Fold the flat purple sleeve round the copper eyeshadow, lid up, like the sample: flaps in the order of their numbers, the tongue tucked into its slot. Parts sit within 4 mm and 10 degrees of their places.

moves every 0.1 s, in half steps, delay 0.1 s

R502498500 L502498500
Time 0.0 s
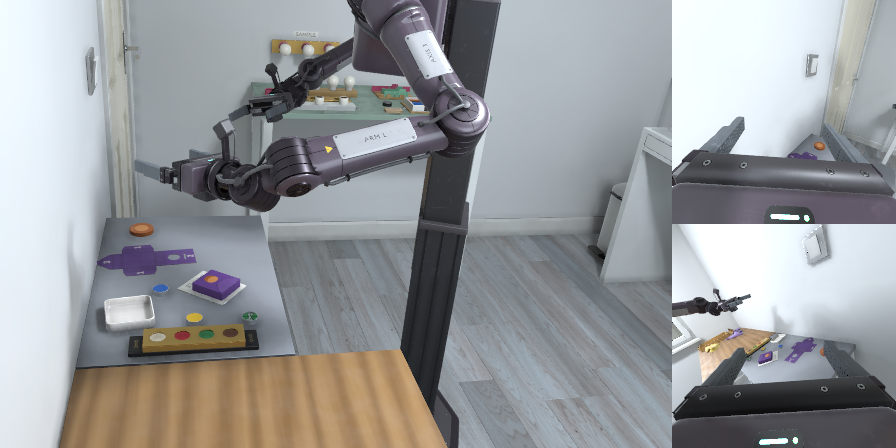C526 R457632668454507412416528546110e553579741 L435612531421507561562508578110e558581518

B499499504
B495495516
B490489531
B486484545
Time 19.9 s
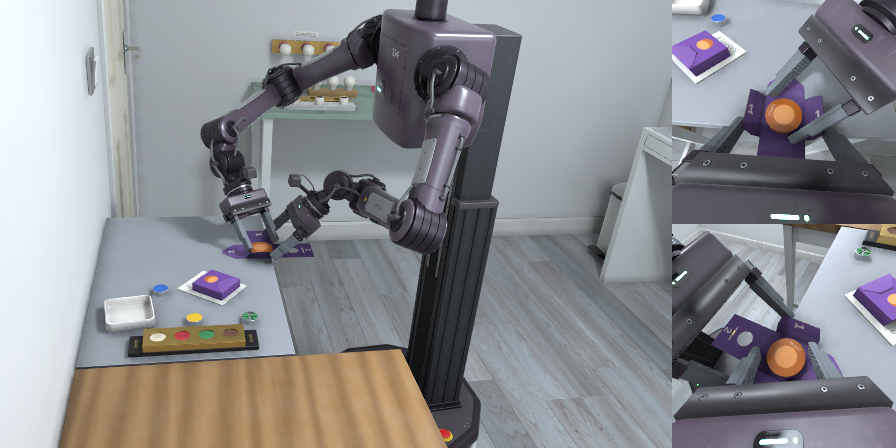C526 R474689603547570447425500434067e476620702 L477691605431571486480500598110e554641543

R450458524500500500460e477452502 L486498498500500500490
R452476535500500500460e482456509 L494498499500500500490
R468490533500500500460e488468510 L502498502500500500490
R489496518 L504498503
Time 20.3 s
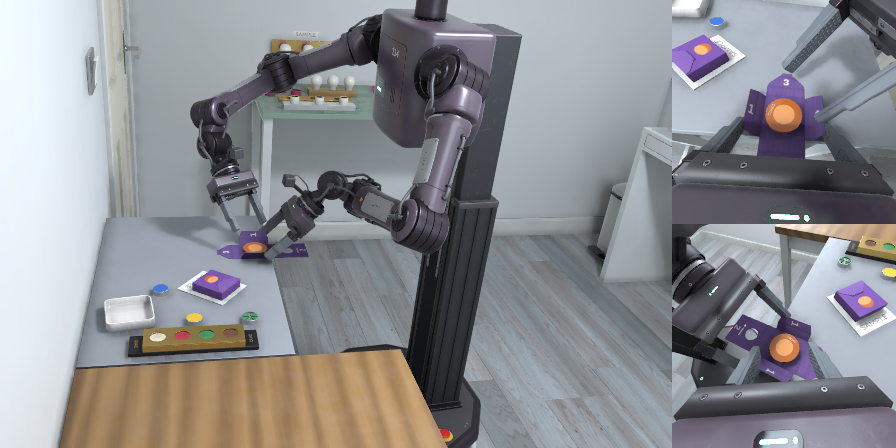C526 R464680608547571447425500434067e472611705 L474691604431571486480500598110e554641542

R501498506500500500460 L504498503500500500490
R502500500502500500460 L502498500500500500490
L502498500500500500490
L502498500500500500490
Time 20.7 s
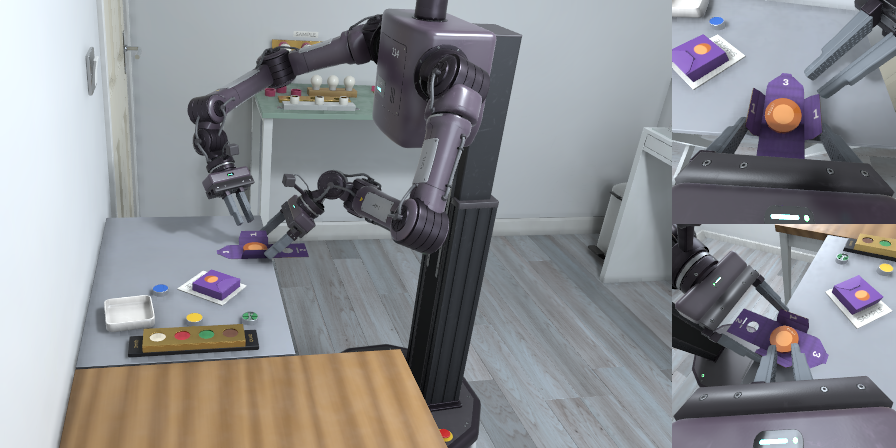C526 R463680610547571447425500434012e472609706 L474691605431571486480500598100e554641542

L504498501500500500490
L504498501500500500490
L502498502500500502490
L502498502500500502490
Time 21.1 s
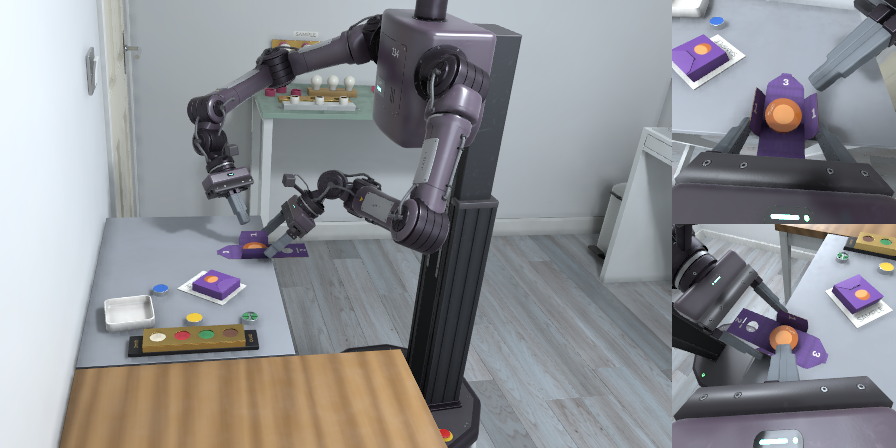C526 R462680610547571447425500434000e472609705 L475691604431571486480500598090e555641542

L502500500500500500474
hold
hold
hold
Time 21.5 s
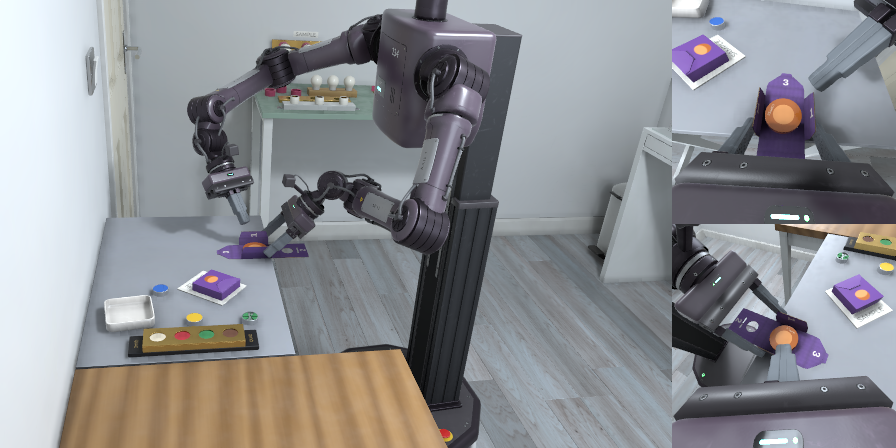C526 R462680610547571447425500434000e472609705 L474691604431571486480500598075e555641542

hold
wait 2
L504500503500500500497
hold
hold
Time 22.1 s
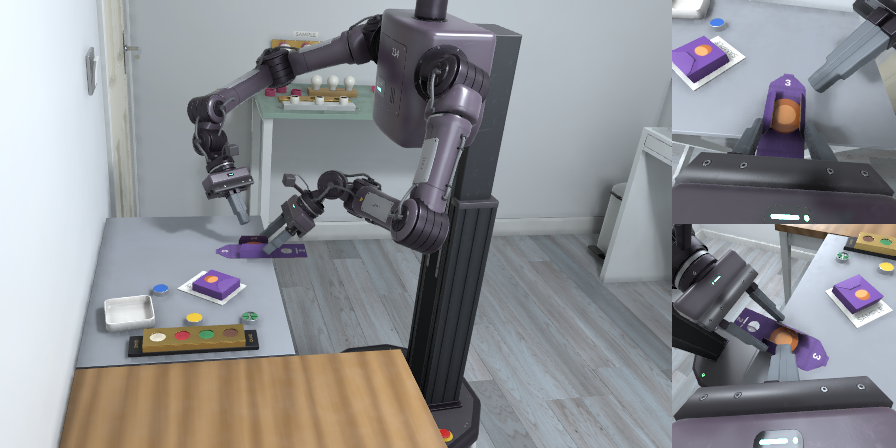C526 R462680610547571447425500434000e472609705 L474691604430570486480500598058e554641542

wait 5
R504498503
hold
hold
hold
L504500499500516500500
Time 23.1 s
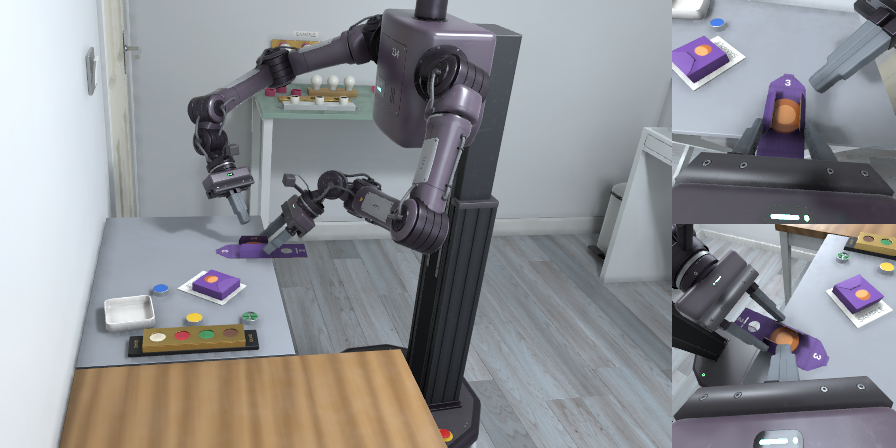C526 R463680610547571447425500434000e472609706 L474691604430570486480500598058e554641542

L505500495500534500500
L508500491500540500500
L507500493500540500500
L505502493500540500500
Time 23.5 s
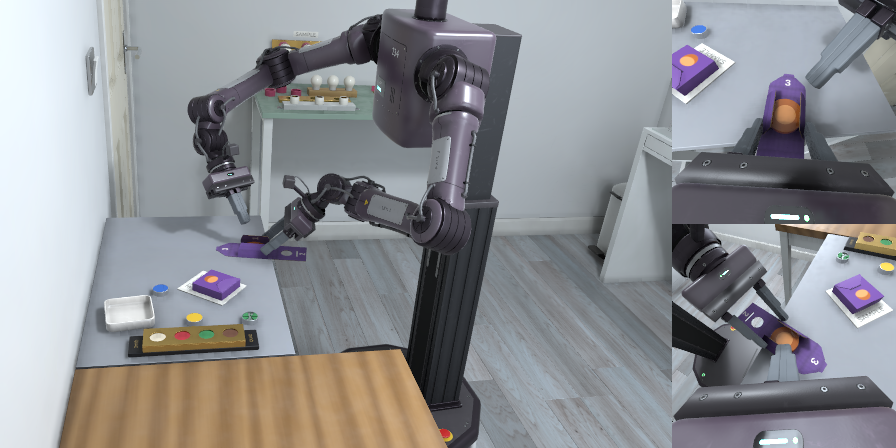C526 R463680610547571447425500434000e472609706 L474691603429570499499500600058e565636534

L503502494500540498500
L503502494500540498500
R504500501 L501502492500540500500
R516502490 L502502490500540500500
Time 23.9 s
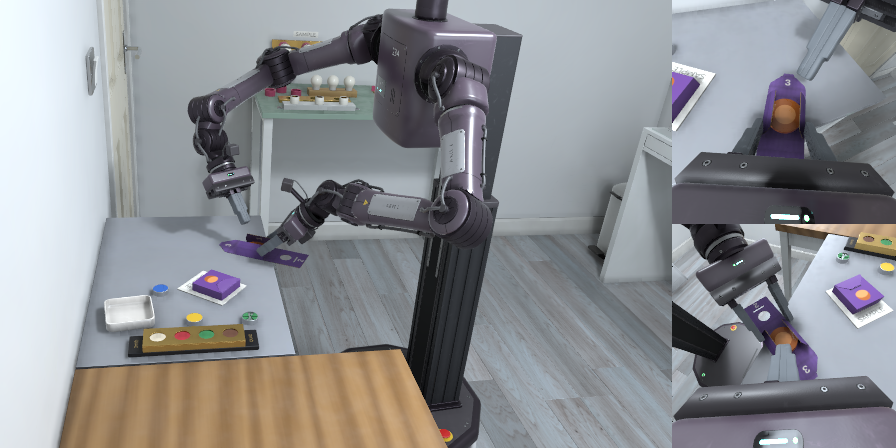C526 R463680610547571447425500434000e472609706 L475691602432570520528500596058e570627526

R529506480 L501502492500540498500
R530510476 L501502492500540498500
R524512479 L499502492500540500500
R514518488 L497502493498540500500
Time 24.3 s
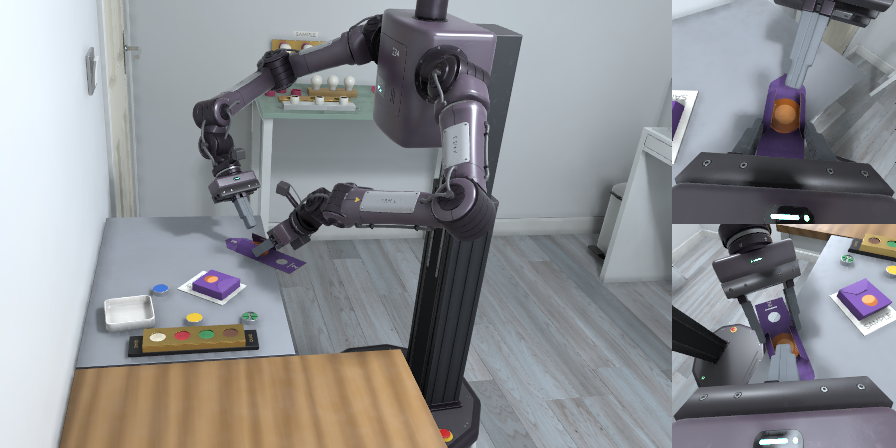C526 R467681607547571447425500434000e472611705 L475691600441570539555500583058e569620521

R505524497 L497502495498538500508
R500530502 L498502498500524498500
R502530502 L500502498
R504524501
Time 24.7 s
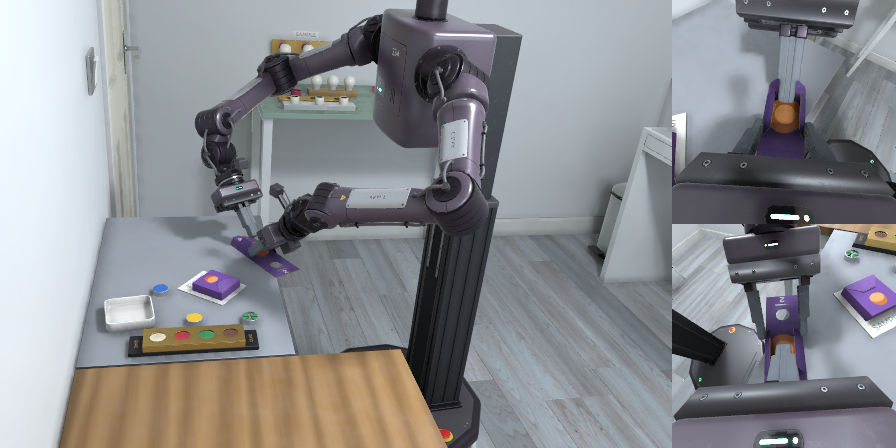C526 R468687605547571447425500434000e473613702 L474691599453570553574500567058e565618520

R502518500 L499498504
R502508502 L494486511
L489476517
L490482513
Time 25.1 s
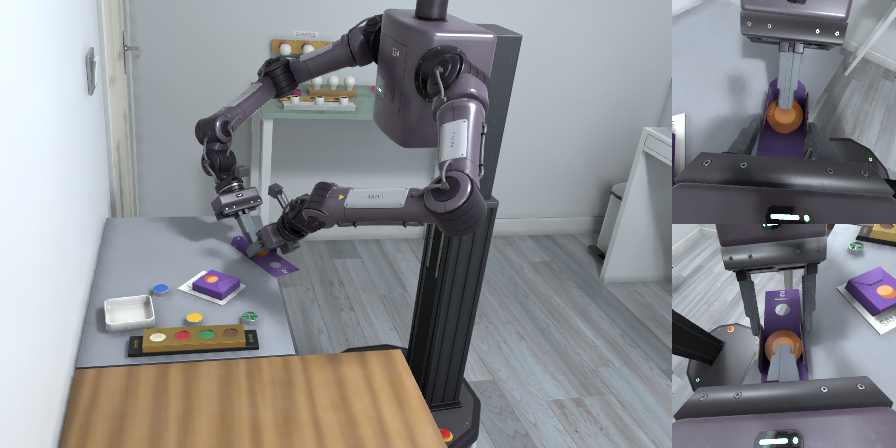C526 R469690604547571447425500434000e473614701 L474690600453571553575499567066e564618520

hold
hold
L502498500500500502490
L502498500500500502490
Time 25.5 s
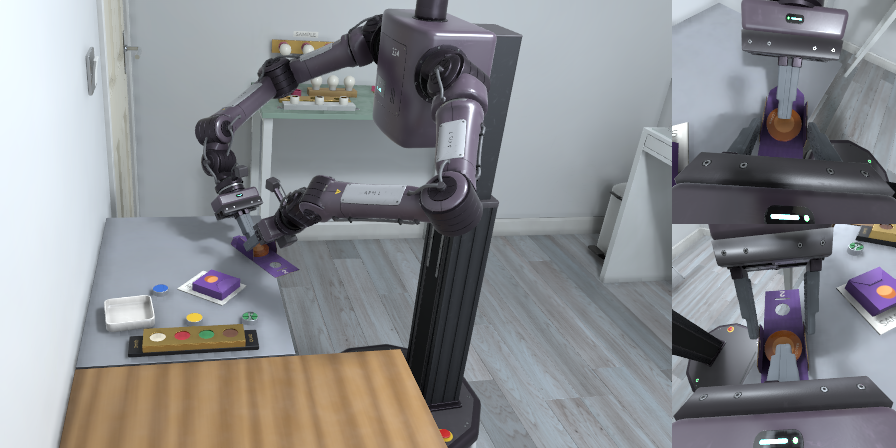C526 R469690604547571447425500434000e473614701 L472688601453571553575499567066e563618520

L502500502500500500465
L502500502
hold
hold
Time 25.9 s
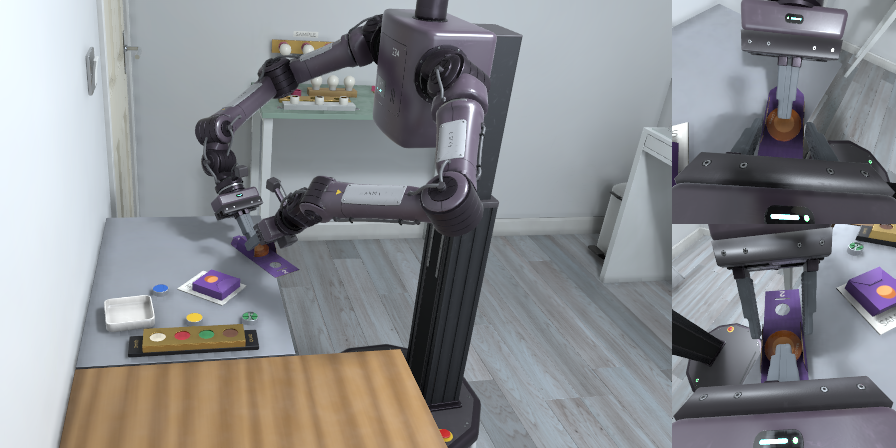C526 R469690604547571447425500434000e473614701 L472688601453570553575500567056e563618520

hold
hold
hold
hold
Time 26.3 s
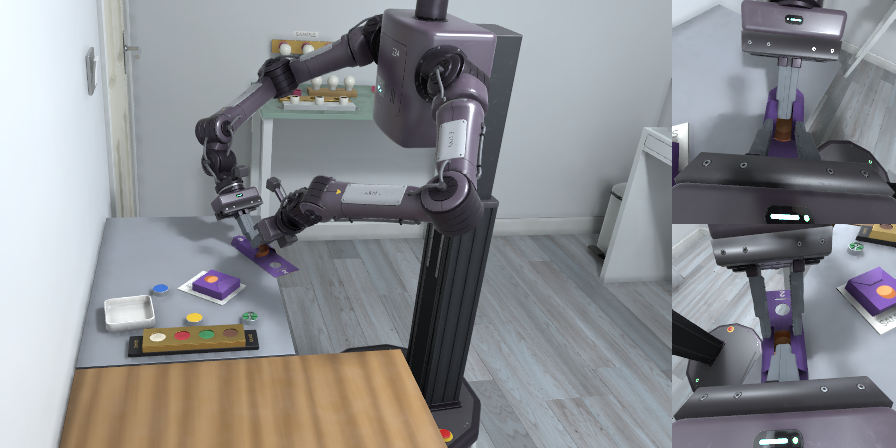C526 R469690604547571447425500434000e473614701 L472688601453570553575500567031e563618520

R501498504 L502506500
R501494504500500500528 L502510500498500500507
L502508502
hold
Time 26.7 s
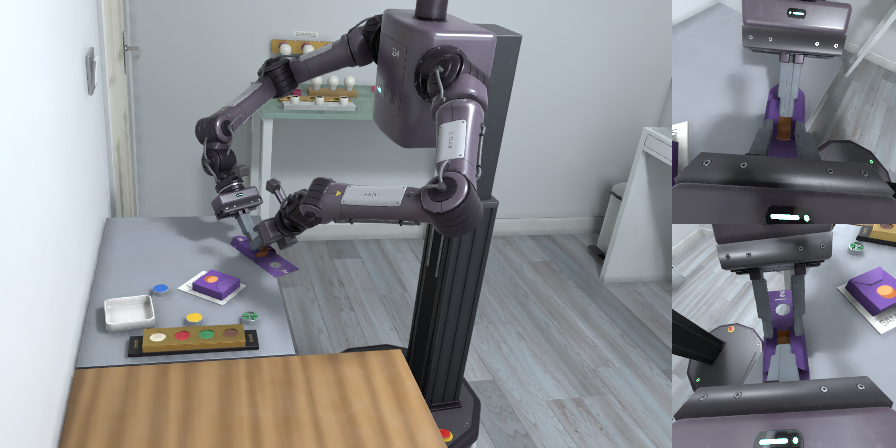C526 R469690605547571447425500434000e473614701 L472689601453571553575500567031e563618520

hold
hold
hold
hold
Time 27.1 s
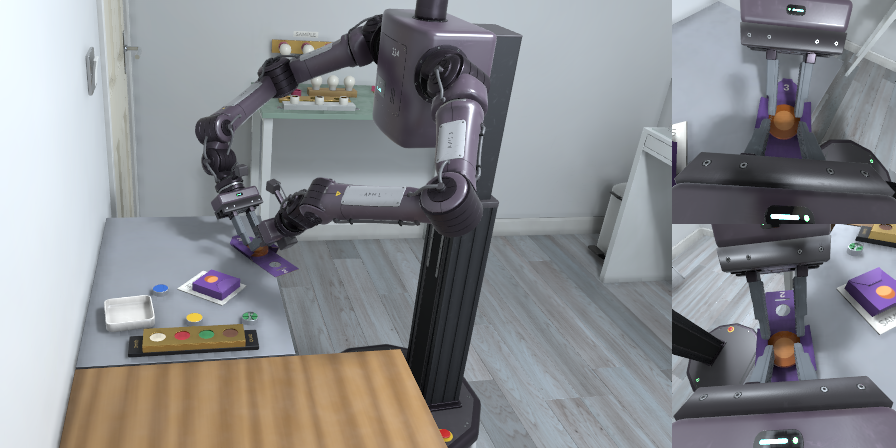C526 R469690605547571447425500434028e473614702 L472689601453571553575500567038e563618520

R502496502 L502504502
R502494502 L502506502
R499486506 L504486501
R494476509500500500540 L509464493
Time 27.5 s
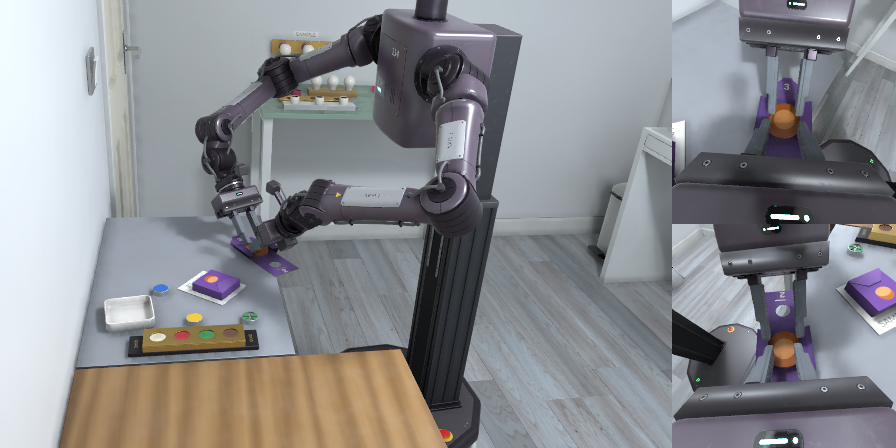C526 R469689605547571447425500434028e473614702 L472690601453571553575500567038e563619520

R489472517500500500540 L529468470
R486474522500500500540 L551488445500500500486
R484484522500500500540 L563504433
R487494518500500500540 L563516433
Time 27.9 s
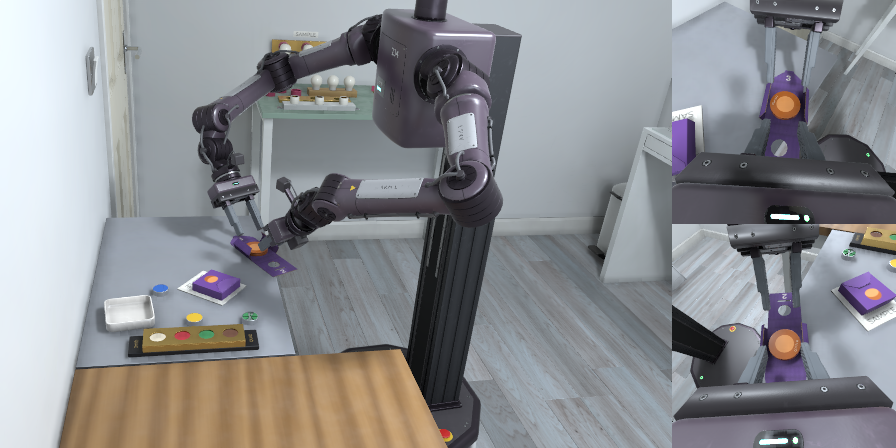C526 R466684608547571447425500434054e472611705 L480685592453571552574500567038e570611516

R490502515500500500540 L556526440
R492508511500500500527 L546528451
R497510508 L534526467
R501508504 L519522481
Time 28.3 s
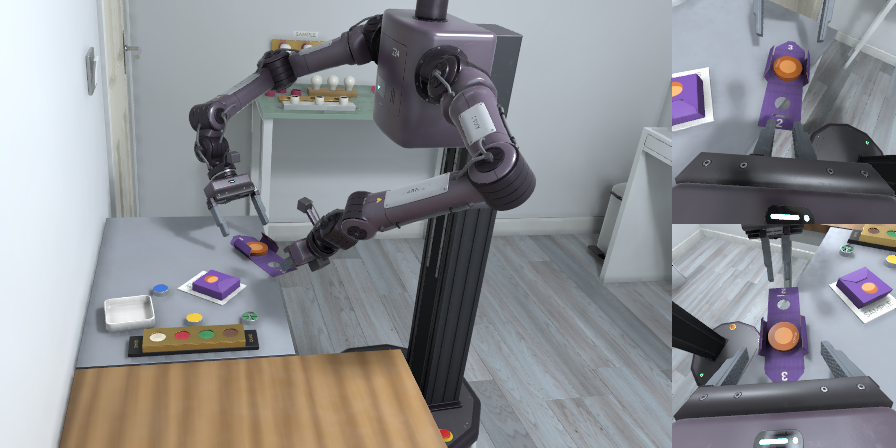C526 R463685611547571447425500434102e472610705 L491690579453571553575500567024e580601513

R502504502 L509512493
hold
hold
R511504494500502500500 L499514504500506500500
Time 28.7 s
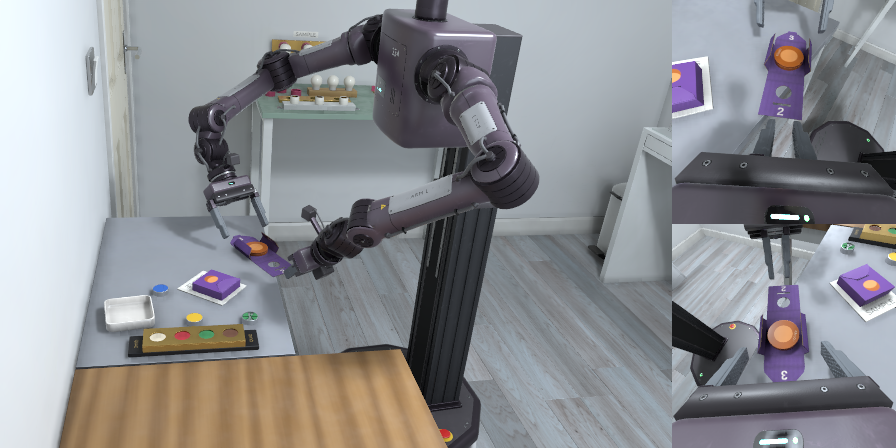C526 R463686611547571447425500434102e472611705 L493693578453571553575500567024e581600513

R521512483500504500500 L497530508500512500500
R524518477500504502500 L496534510
R522518479500504502483 L496528514500504500500
R516514488500506500500 L493514517
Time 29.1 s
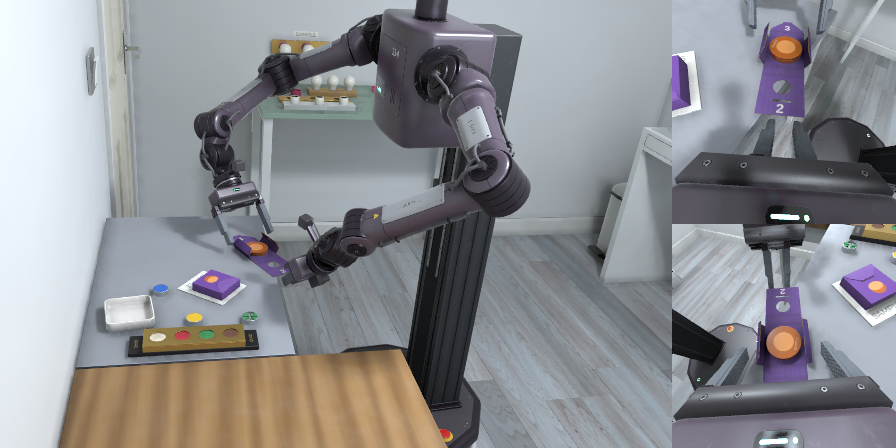C526 R467689607545571446424500436102e473613704 L492699579456571555578500562024e579604514

R509508493500506500500 L491502519
R504504499 L494498513
hold
hold
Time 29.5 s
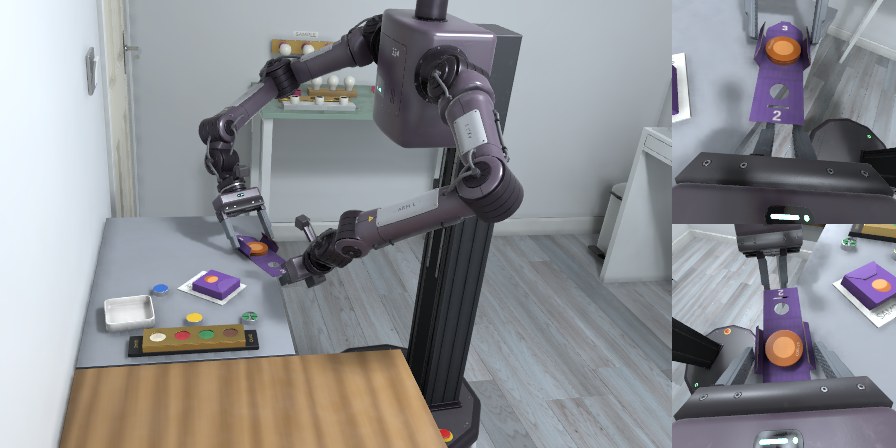C526 R468691605544571445422500438085e474615704 L490700582456571556579500562024e577608515

R502498502498500500470
hold
R502498502500500500500
R502500502500500500492
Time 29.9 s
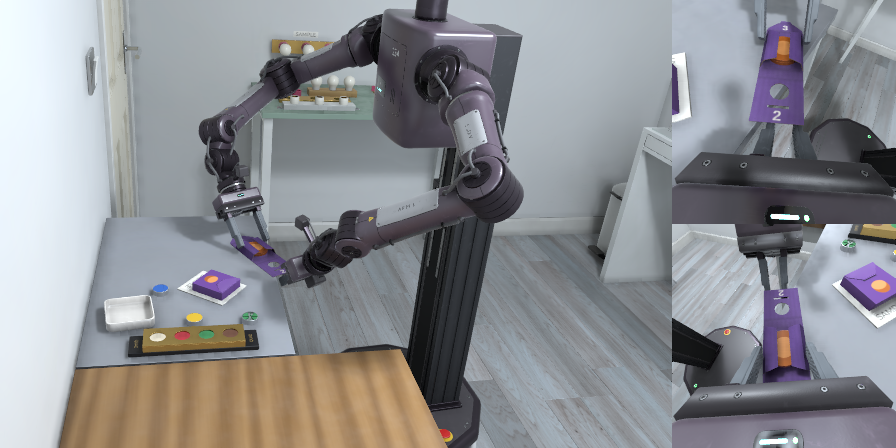C526 R469691605544571444422500438059e474615705 L490700582456571556579500562024e577608515

hold
hold
L500488502
L498472502
R502502502502506500507 L494452501500504500500
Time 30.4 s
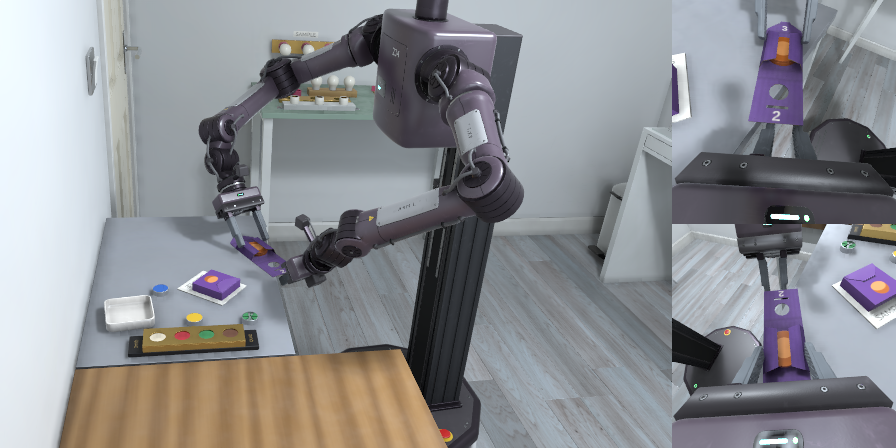C526 R469690605544570444422500438057e474615705 L490699582456571556579500562024e577607515

R504502503502512500500 L488440500500512500500
R503502505500518500500 L473446502500518500500
R505504505500524500500 L465464505500522500500
R505504505500526500500 L462492512500526500500
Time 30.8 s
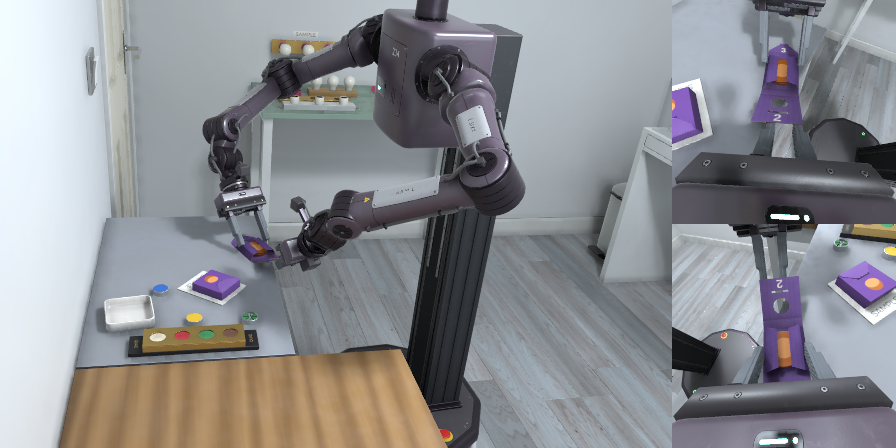C526 R469690605539571441417500444057e476617708 L487688581461571559583500556024e576604514

R505504505500526500500 L463516516500526500500
R506504503500526500500 L464526521500526500500
R508504503502526500500 L470524522498524500500
R512504500500524498500 L475516528500524500500
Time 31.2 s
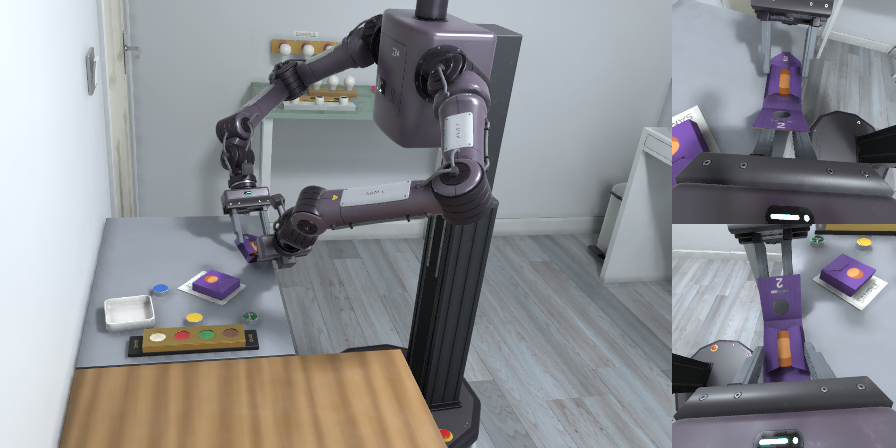C526 R469690606526571434408499462057e480620717 L479690584473570566592500538024e564611516

R510508500500524498500 L477512533500526500500
R506508501500526498500 L479502529498524500500
R506506501500526498500 L486496526498524500500
R508506501500526498500 L488492524500524500500
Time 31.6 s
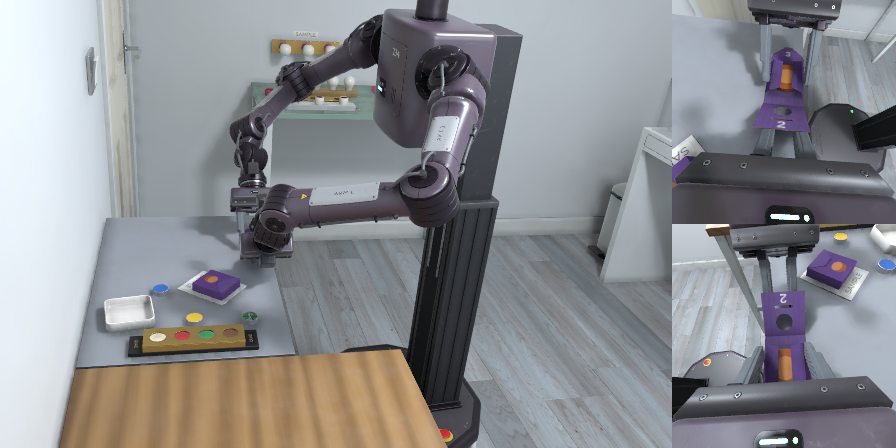C526 R470690606514571431402499479056e485622722 L474691588486570570598500520024e551615521

R508506499500526498500 L490490525500524500500
R508508501500526498500 L491486521498524502500
R508506501500526500500 L493480519500526502500
R508506501500526500500 L495484519500526500500e446480522
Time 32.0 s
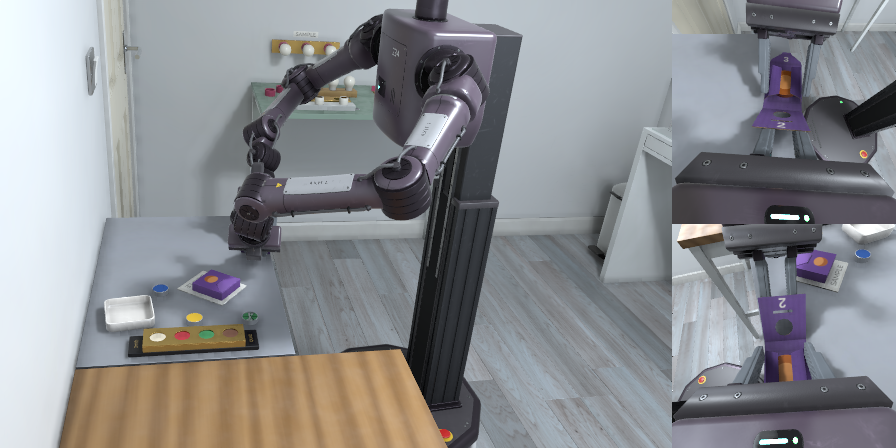C526 R470690606500570429400500499056e489625727 L471688592500571571600500501024e540614525

R510506502502526498500 L497486518500524500500e444472521
R508506501502526498500 L499492518500524500500e446468524
R508506499500526498500 L501498520500524500500e441458527
R508506501500526498500 L501502520500524502500e437448528
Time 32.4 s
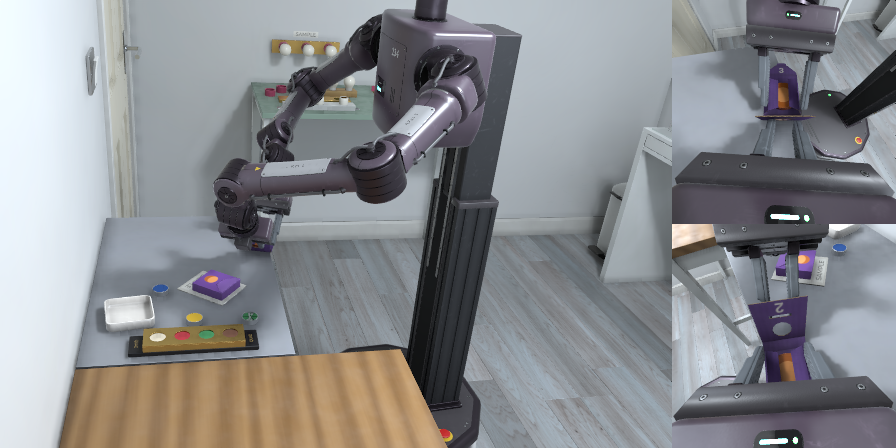C526 R471690605486570430402499518055e492628728 L470686596513570570598500481024e528608529

R508506503500524498500 L501504518500524502500e446446532
R508506503500514498490 L506502515498514500500e464468523
R506508501502506498515 L508500513e484490510
L507500509
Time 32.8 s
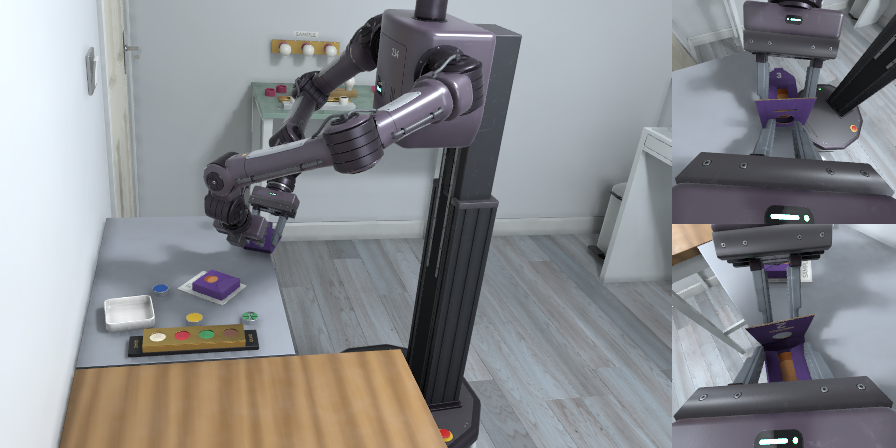C526 R472690606475570433406499534055e495630729 L470686600524571567594500466024e518598534

hold
R504506501 L502498502
R502504502500500498500
hold
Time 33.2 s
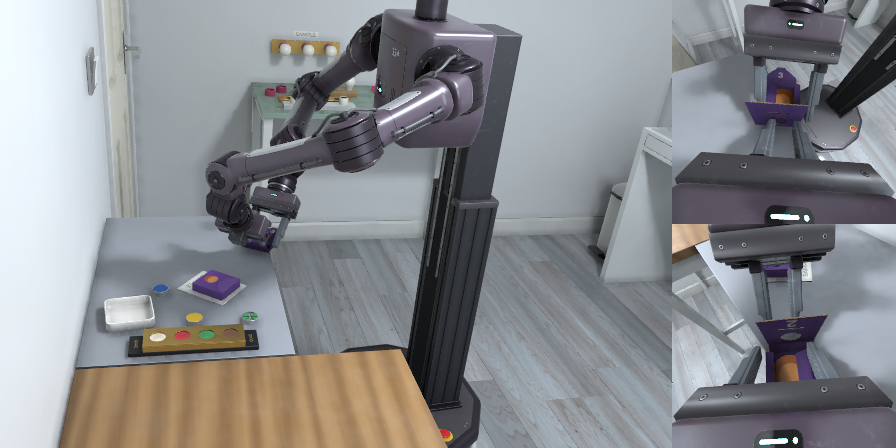C526 R472690605475570434406499535070e495630729 L471686601524571566594500466024e518598534

L502500500
L504504503
L503510505e495498507
L503510505e493494507
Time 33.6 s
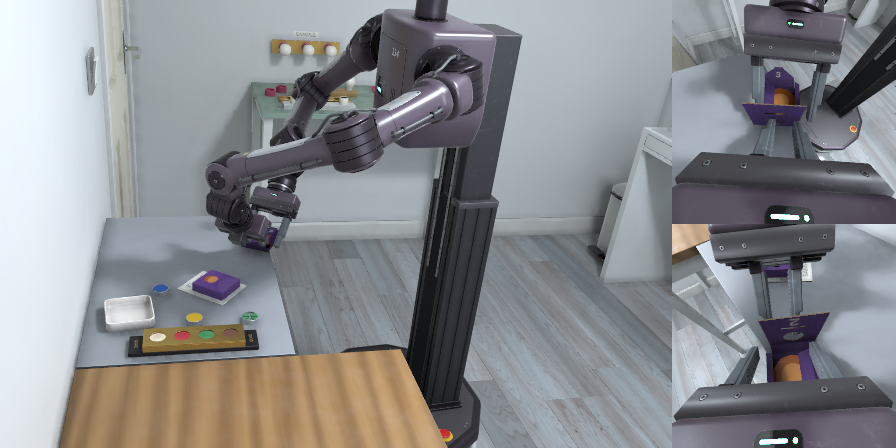C526 R472690605475570433406500534070e496630729 L471687601524571566594500466024e518598535

L502506502e491494507
L502506500e491496507
L502506500e491498507
L502504500
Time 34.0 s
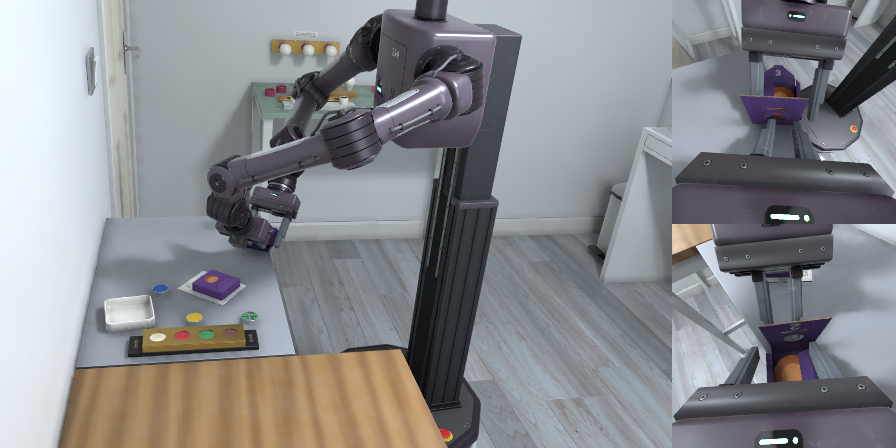C526 R472690605475570433406500534070e496630729 L471689602524571566594500466024e517597535

hold
hold
R502502502500496500500 L496500489500498500500
R499500504500492500500 L489504478500494500500e496490501
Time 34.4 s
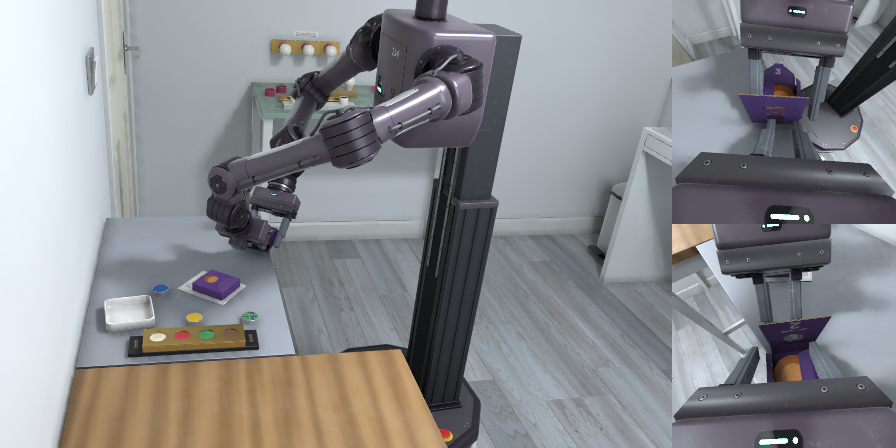C526 R472690605475570433406500534070e496630729 L471689601524571566594500466024e517597535

R491498505 L479506480e488486512
R485498508 L469506489e477492529
R480500509 L472506498e473498532
R480502509 L480504501
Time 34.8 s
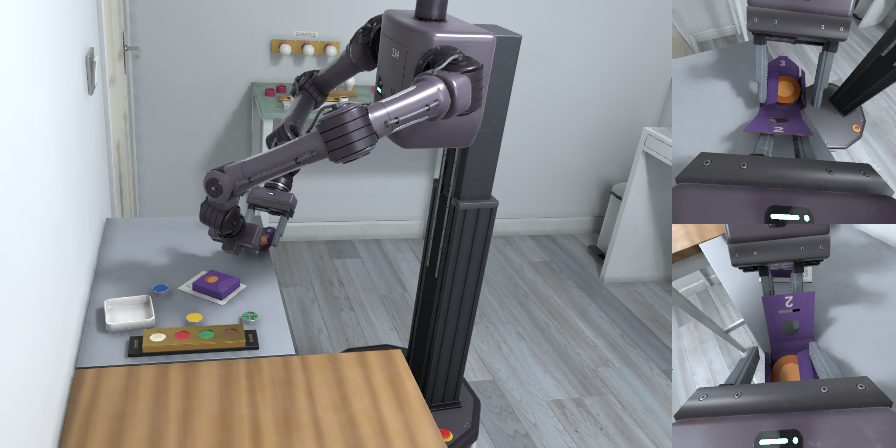C526 R470690606478570432405500531070e495629729 L466691598522571567595500469024e514595538

R485504506 L492500501
R489502504502500498528
R496500501 L502498500
hold
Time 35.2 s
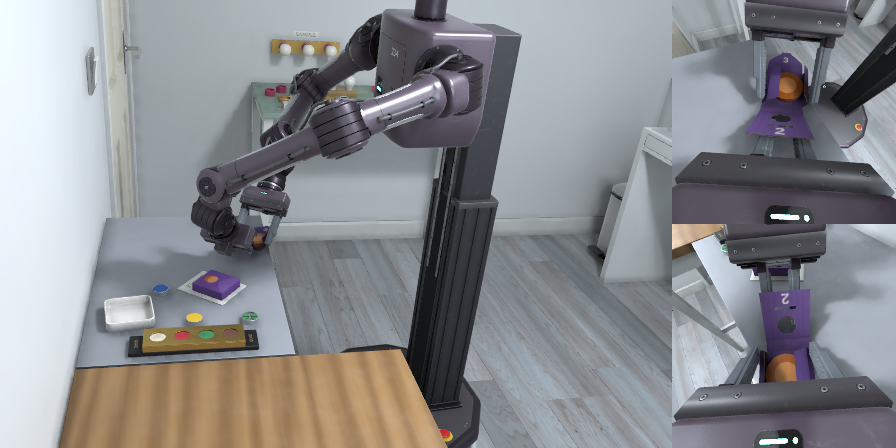C526 R466691608478571433405500531071e494628729 L463691598522571567595500469024e512595540

hold
hold
hold
R503498505 L502500500
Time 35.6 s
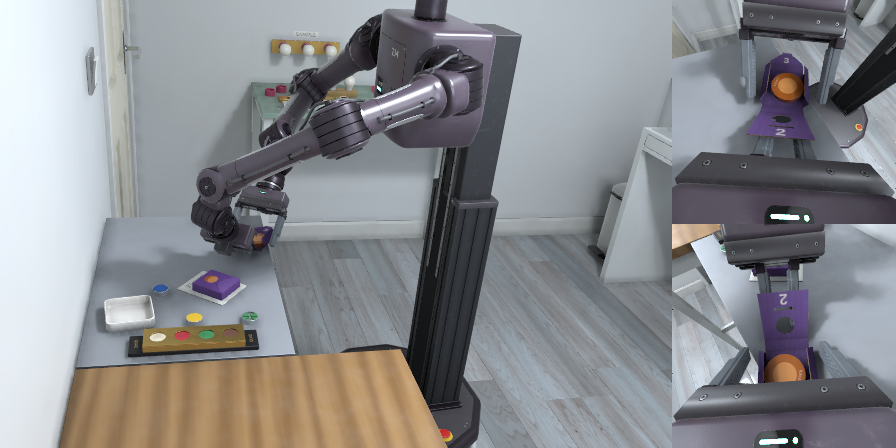C526 R466691608478571433405500531098e494628729 L463691598522571567595500469024e512595540

R507498519
R514496539
R518494552
R519492556
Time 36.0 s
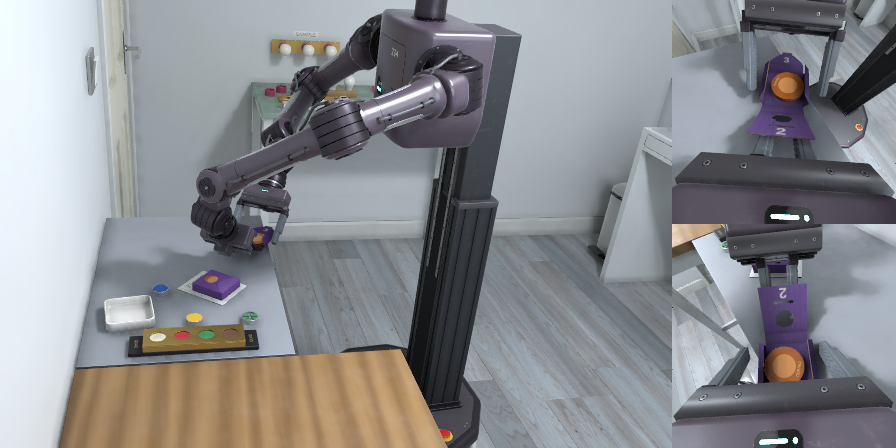C526 R467690612478571433405500531098e495626733 L463691598522571567595500469024e512595541

R515492543
R510494526
R506496511
hold
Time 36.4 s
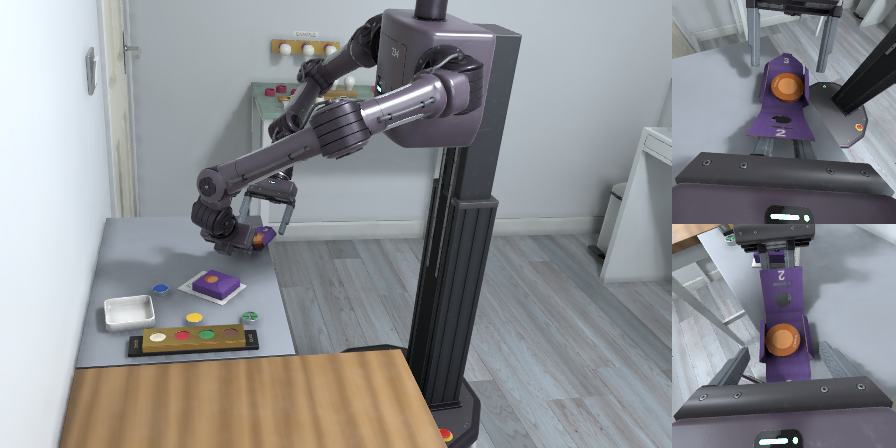C526 R470689621478571433405500531098e499621741 L463691598522571567595500469024e512595541

hold
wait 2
L504498499
hold
L502498498
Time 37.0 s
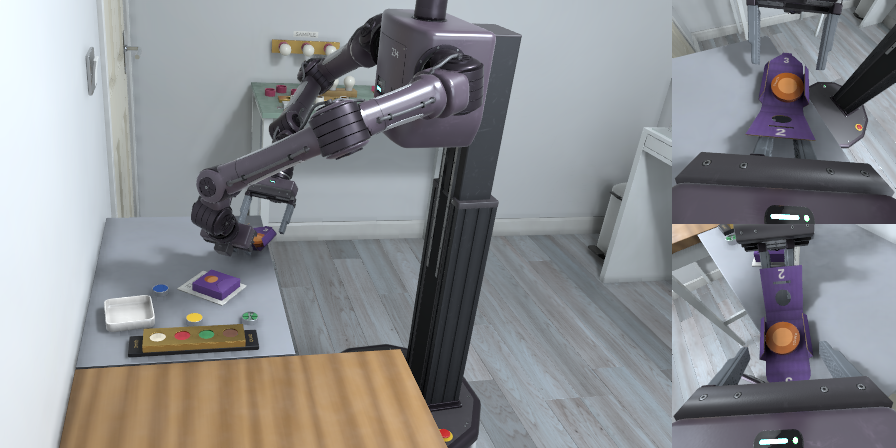C526 R470689622478571433405500531098e499621742 L463691598522571567595500469024e512595540

hold
hold
hold
R498506488500502502500
R494514477500502502490
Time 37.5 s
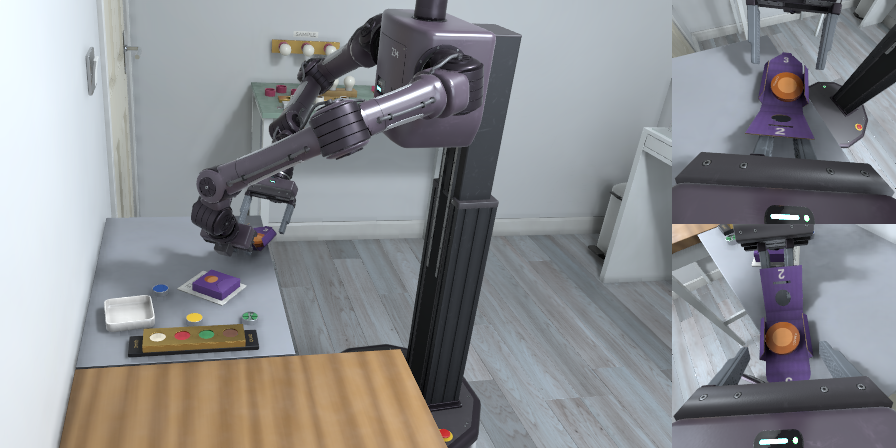C526 R470689621478571433405500531098e499621742 L463691597522571567595500469024e512595540

R496514477500502500500
R497510483
R499506492
hold
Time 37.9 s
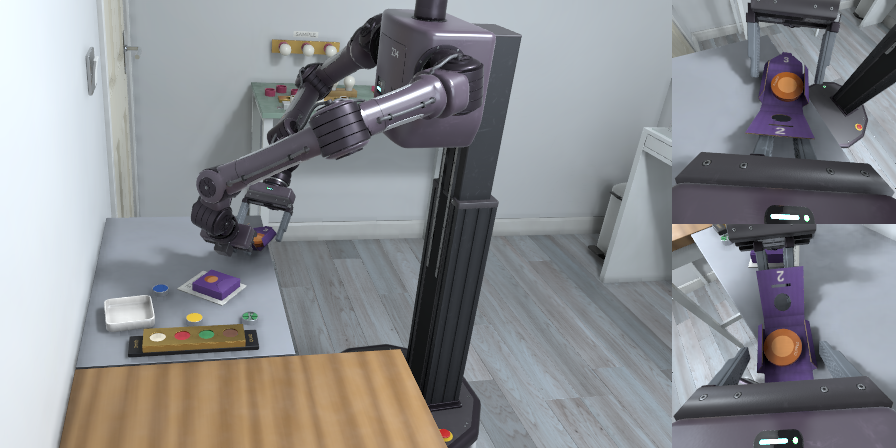C526 R469692617477571433405500532093e498625738 L463691597522571567595500469024e512595540

hold
R502498500500500500470
hold
hold
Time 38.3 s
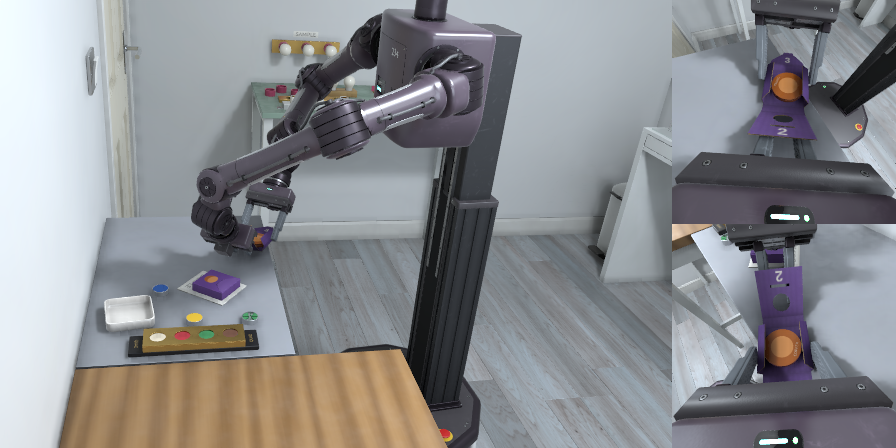C526 R469692617477571433405500532074e498625737 L463691598522571567595500469024e512595540

R504502503
hold
hold
R504504503502500500497 L502500512500504500500
